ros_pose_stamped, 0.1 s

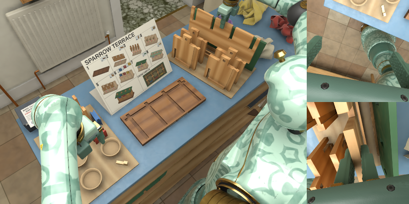R 498 -530 246, 0 0 -100, 1 -100 0, 12. L 403 359 402, 0 0 -100, 0 -100 0, 110. Base. Camera 111 406 1005, 37 -41 -83, -74 -67 0
right_pose: {position: {x: 0.4978, y: -0.5299, z: 0.2456}, orientation: {x: 1.000, y: 0.007, z: -0.002, w: 0.002}}
right_gripper: {position: 0.0118}
left_pose: {position: {x: 0.4025, y: 0.3591, z: 0.4018}, orientation: {x: -1.000, y: 0.000, z: 0.000, w: 0.000}}
left_gripper: {position: 0.1100}
base: {forward: 0.0000, left: 0.0000, turn_left: 0.000}

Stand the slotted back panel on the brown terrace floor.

right_pose: {position: {x: 0.4983, y: -0.5285, z: 0.3011}, orientation: {x: 1.000, y: 0.007, z: 0.001, w: 0.002}}
right_gripper: {position: 0.0000}
left_pose: {position: {x: 0.4024, y: 0.3594, z: 0.4018}, orientation: {x: -1.000, y: 0.000, z: 0.000, w: 0.000}}
base: {forward: -0.0001, left: -0.0001, turn_left: 0.000}
